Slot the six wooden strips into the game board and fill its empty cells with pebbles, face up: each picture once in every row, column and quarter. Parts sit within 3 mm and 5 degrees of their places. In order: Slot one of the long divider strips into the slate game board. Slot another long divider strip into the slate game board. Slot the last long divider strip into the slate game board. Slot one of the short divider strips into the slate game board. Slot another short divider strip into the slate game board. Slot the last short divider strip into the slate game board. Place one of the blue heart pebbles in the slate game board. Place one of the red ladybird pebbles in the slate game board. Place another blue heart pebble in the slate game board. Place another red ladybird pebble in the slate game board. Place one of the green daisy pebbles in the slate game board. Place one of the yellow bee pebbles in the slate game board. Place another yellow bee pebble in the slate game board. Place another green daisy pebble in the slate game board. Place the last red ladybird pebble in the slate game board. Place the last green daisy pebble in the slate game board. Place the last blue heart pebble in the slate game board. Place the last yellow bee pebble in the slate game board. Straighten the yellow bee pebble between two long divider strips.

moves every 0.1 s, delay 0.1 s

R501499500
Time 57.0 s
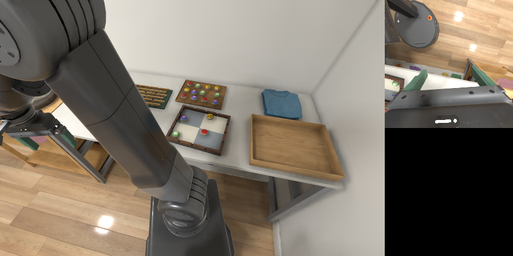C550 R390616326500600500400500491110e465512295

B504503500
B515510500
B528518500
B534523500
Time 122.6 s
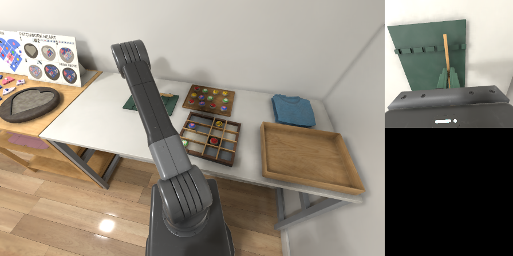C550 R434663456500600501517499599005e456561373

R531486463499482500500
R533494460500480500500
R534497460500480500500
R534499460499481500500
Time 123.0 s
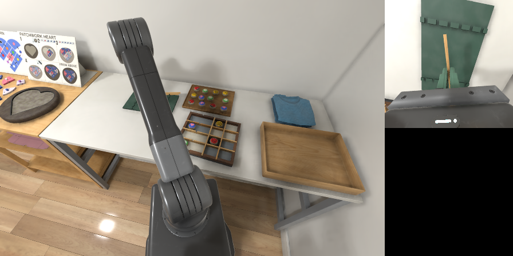C550 R447658441500600501490499599005e463545364

R534499461499481500500
R534499460500480500500
R534499460500480500500
R533499460500480499500
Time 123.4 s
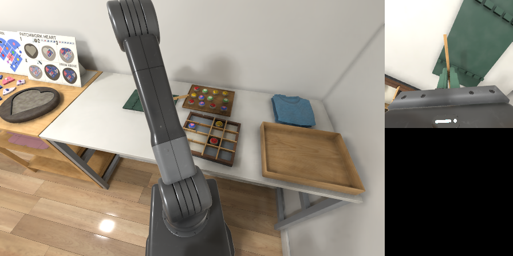C550 R461658424499600500462499592005e471534356

R533499461500481499500
R534499460500481500500
R534499460499480500500
R534499460499480500500
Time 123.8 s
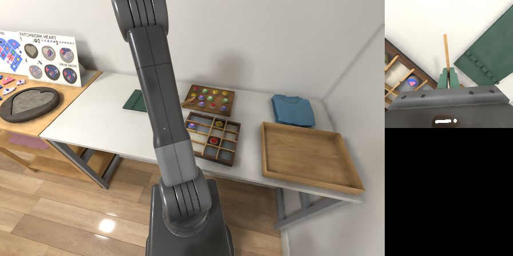C550 R474658409500600501440499580005e476528349

R533499461500480499500
R533500460500481499500
R533500460500481500500
R533502461500480500500
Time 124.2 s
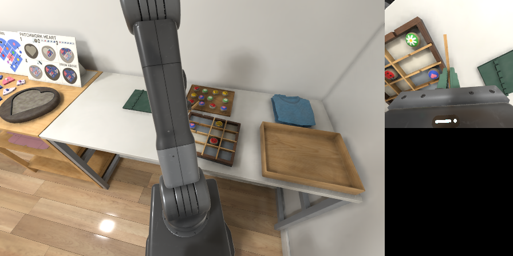C550 R488658393500600500419500558005e483522342

R532504462500481500500
R527509468499486499500
R520513476499492499500
R511511486500496499500
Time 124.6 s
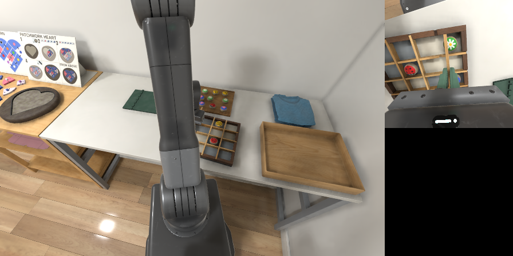C550 R502661376500600500406500534005e490519338

R504506495
R500502499500500500500
hold
hold
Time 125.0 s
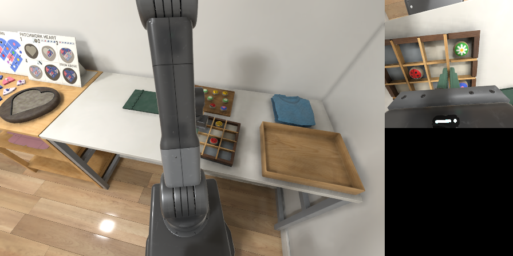C550 R504663374500600500405500532005e491520339

hold
hold
R499500500
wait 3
R500506499
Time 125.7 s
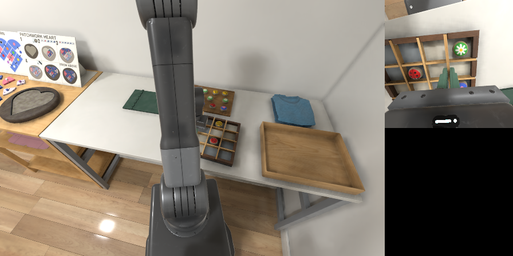C550 R503663374500600500405500532005e490520339

R500512499
R500512499
R500509500
R500508500
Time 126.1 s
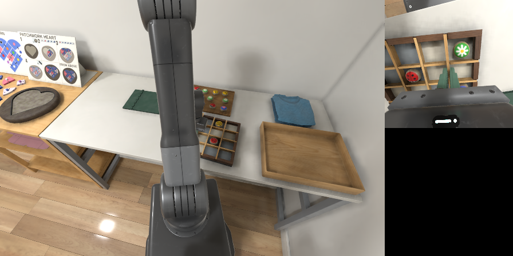C550 R503668374500600500405500532005e490523345

R500508500
R500505500
hold
hold
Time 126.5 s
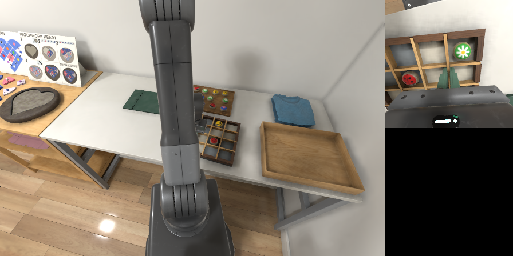C550 R503670374500600500405500532005e490524347

hold
R500499499500500500500
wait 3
R500500500500500500515
hold
hold
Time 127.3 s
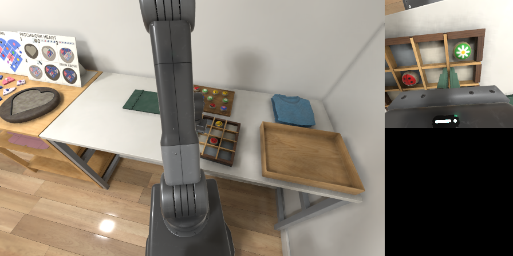C550 R503670374500600499405500532005e490524347

hold
hold
hold
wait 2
R500491499501500500500
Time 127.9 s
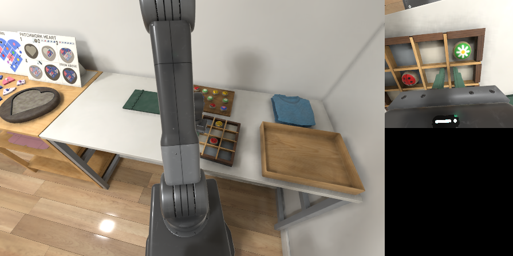C550 R503670374500600499405500532020e490524347

R502482501501500500525
R511476511
R521476524
R528482533
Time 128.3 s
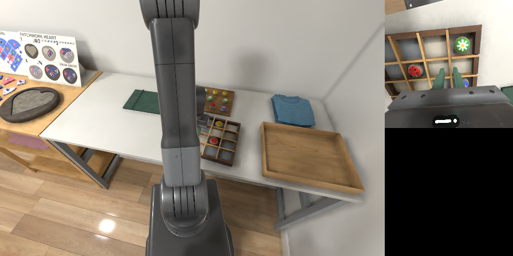C550 R506662378500600500405500532020e492521341

R532491537
R533497539
R534499540
R534499539
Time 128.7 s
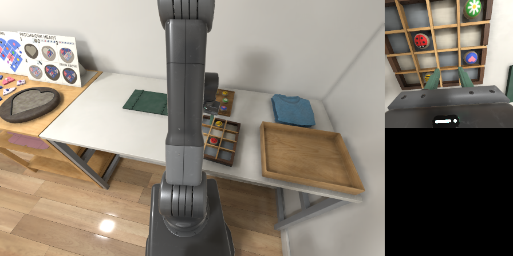C550 R522659396499600500405500532045e501524347

R533499539
R533500539
R533501539
R533502538
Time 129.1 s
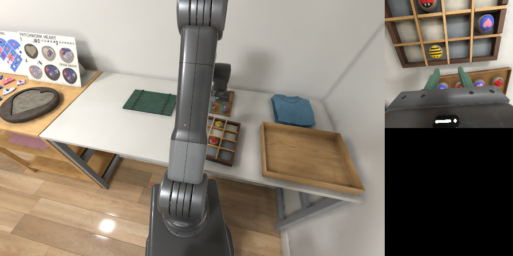C550 R534659411499600499405500532045e507530354

R531504536
R524508528
R515511519
R507508509
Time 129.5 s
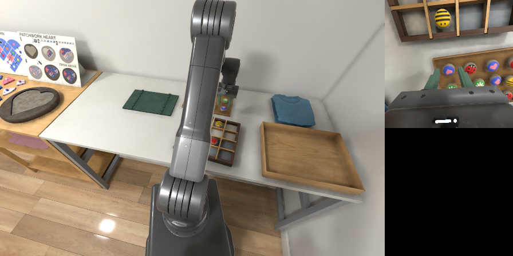C550 R547663425499600499405500532045e515541365

R502504502
hold
hold
hold
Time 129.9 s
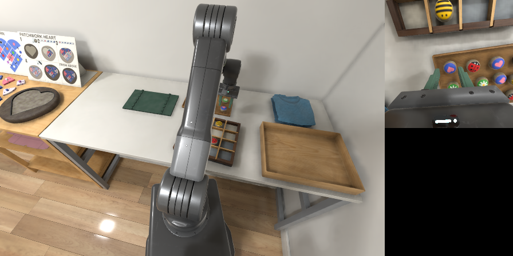C550 R547664426500600500405500532045e515542366

hold
hold
R498499499
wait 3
R499509500
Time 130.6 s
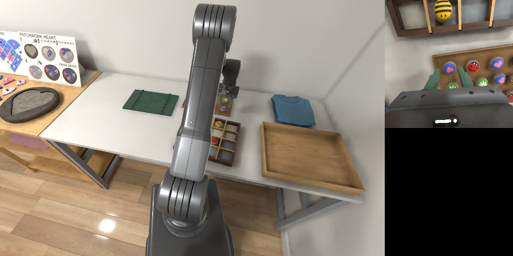C550 R547664426500600500405500532045e515542366

R498518501
R498518501
R499511500
R500505499
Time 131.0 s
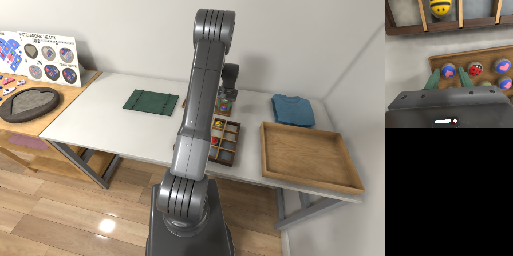C550 R547670427500600500405500532045e515546369

hold
hold
R499499499500500500497
R499499499500500500497
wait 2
R500499499501500500497
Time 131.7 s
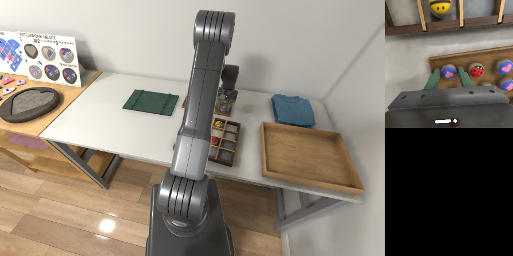C550 R547671427500600500405500532045e516546369

R500499499501500500497
hold
R499499500500500500497
hold
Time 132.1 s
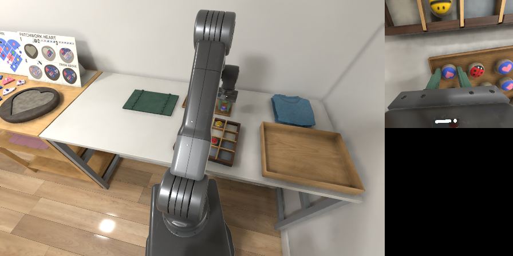C550 R547671427500600500405499532039e516546369

R499499499500500499497
R499499499500500499497
R499499499500500500497
R500499499500500500497
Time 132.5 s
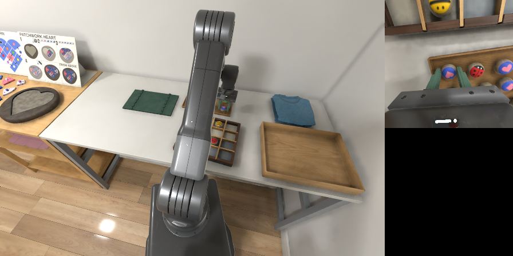C550 R547671427500600500405500532039e515546369

R500499499500500500497
R499499499500500500497
R499497499500500500497
R499488499500500500497
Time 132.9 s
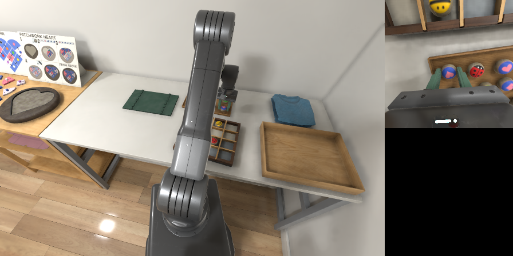C550 R547671427500600500405500532039e515546369

R499478496500500500497
R494472482500500500497
R488472466500500500497
R484479453
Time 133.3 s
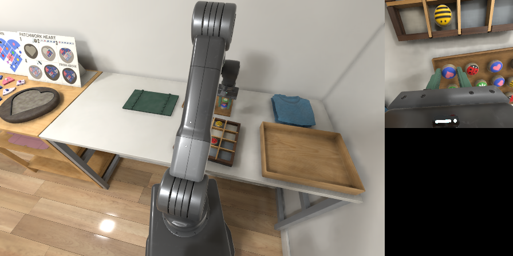C550 R545662422500600500405500532039e514541364

R482489447
R482496445
R481499445
R481499445
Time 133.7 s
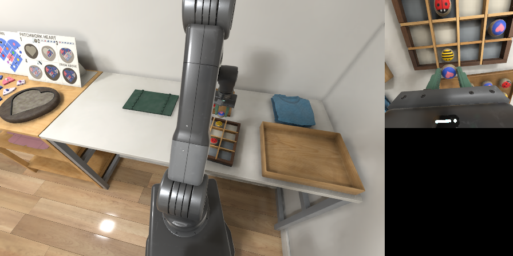C550 R537658397500600500405500532039e509526348

R481499445
R482499445
R482500445
R482501445
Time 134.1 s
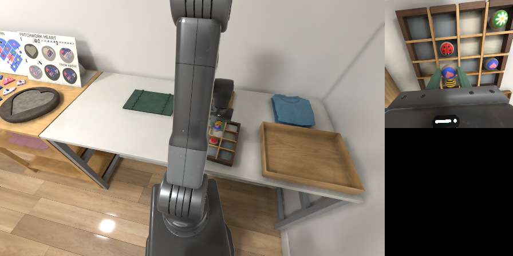C550 R529658374500600500405500532039e505519336

R482504448500500500497
R485508457
R490511469500500500497
R495509483499500500497
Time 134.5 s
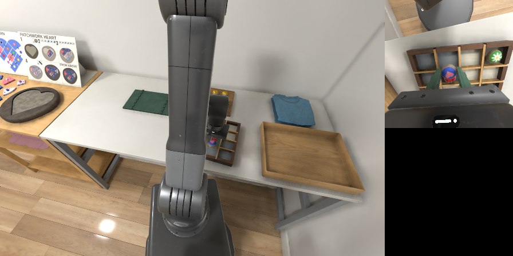C550 R523661357500600501405500532039e503516331

R498506494499500500497
R499502500500500500497
R500500500500500500497
R500499499500500500497
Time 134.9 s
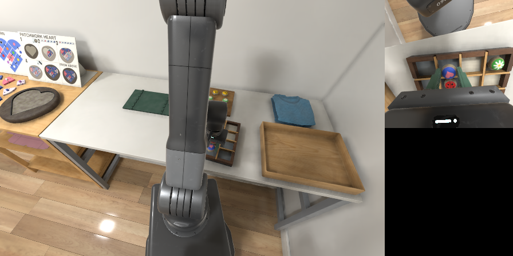C550 R523663355500600500405500532039e502517333

R500500499500500500497
hold
R500500500500500500497
R500499500500500500497
R499499500500500500497
R499499499500500500497
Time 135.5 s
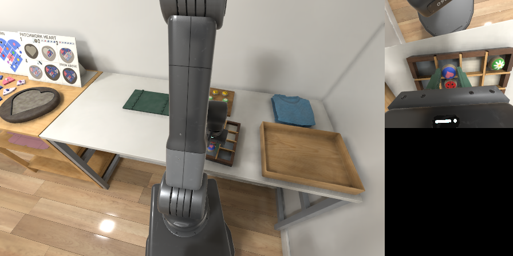C550 R523663355500600500405500532039e502517333

R500501499500500500497
R500505499
R500509499500500500497
R499509499500500500497
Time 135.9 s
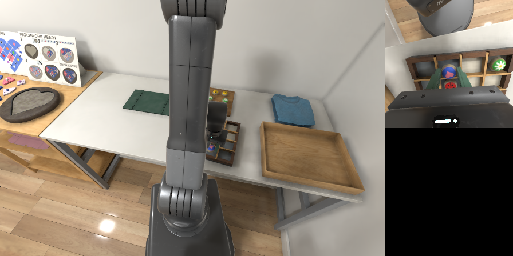C550 R523665354500600500405500532039e503518336

R500506500500500500510
R500503500500500500504
hold
hold
